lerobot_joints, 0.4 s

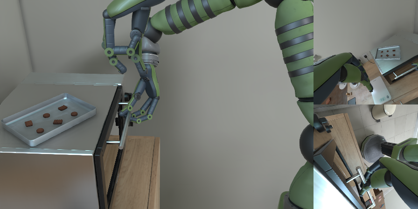R joints 19 13 -3 99 15 73 122, 568 -347 1038, 52 71 -47, -67 -1 -74, 7, tips 14 28 148, 22 44 142, 6 56 144. L joints -54 24 -1 72 -41 77 54, 512 -96 1289, 0 0 -100, -100 0 0, 7, tips 17 -26 146, 15 -61 144, 6 -34 82. Torso joints 402. Camera 439 462 1526, 5 -87 -49, -100 -6 0
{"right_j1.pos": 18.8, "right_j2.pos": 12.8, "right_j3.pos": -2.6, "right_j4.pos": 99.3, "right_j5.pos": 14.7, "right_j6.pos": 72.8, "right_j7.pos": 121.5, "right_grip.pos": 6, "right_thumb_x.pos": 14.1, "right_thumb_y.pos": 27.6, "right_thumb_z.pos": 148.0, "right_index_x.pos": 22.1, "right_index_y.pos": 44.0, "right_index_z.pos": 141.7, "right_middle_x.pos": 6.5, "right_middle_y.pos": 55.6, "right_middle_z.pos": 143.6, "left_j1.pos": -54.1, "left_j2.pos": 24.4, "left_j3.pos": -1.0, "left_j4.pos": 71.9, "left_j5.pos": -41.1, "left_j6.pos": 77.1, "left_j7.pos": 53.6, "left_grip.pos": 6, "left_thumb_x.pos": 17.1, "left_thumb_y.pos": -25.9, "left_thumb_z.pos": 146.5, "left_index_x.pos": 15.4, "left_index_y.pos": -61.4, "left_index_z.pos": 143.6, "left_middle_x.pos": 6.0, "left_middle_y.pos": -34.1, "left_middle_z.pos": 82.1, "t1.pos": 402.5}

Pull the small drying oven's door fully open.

{"right_j1.pos": 19.7, "right_j2.pos": 9.5, "right_j3.pos": -3.1, "right_j4.pos": 104.8, "right_j5.pos": 15.4, "right_j6.pos": 69.6, "right_j7.pos": 118.5, "right_grip.pos": 0, "right_thumb_x.pos": 16.1, "right_thumb_y.pos": 50.6, "right_thumb_z.pos": 145.0, "right_index_x.pos": 19.6, "right_index_y.pos": 31.9, "right_index_z.pos": 135.5, "right_middle_x.pos": 5.5, "right_middle_y.pos": 42.6, "right_middle_z.pos": 138.6, "left_j1.pos": -54.1, "left_j2.pos": 24.4, "left_j3.pos": -0.9, "left_j4.pos": 72.0, "left_j5.pos": -41.1, "left_j6.pos": 77.2, "left_j7.pos": 53.6, "left_grip.pos": 5, "left_thumb_x.pos": 15.6, "left_thumb_y.pos": -20.4, "left_thumb_z.pos": 145.1, "left_index_x.pos": 14.6, "left_index_y.pos": -60.8, "left_index_z.pos": 143.5, "left_middle_x.pos": 6.1, "left_middle_y.pos": -33.7, "left_middle_z.pos": 82.6, "t1.pos": 402.3}
